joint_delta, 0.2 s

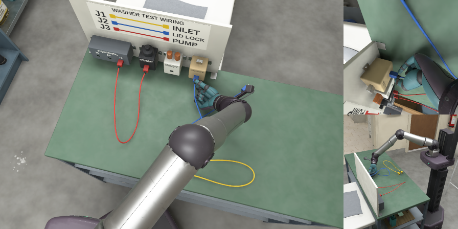R joints 27 74 -4 60 67 61 52, 703 -131 49, 57 82 -4, 0 -5 -100, 7, tips 15 31 124, 15 62 125, 7 44 74, -10 41 63, -22 40 58. Torso joints 807. Base. Camera 216 -147 987, 34 8 -94, 23 -97 0

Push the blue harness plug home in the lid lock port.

R514490499517499506485505t500497500i499505500m500500500r500500501l500500501
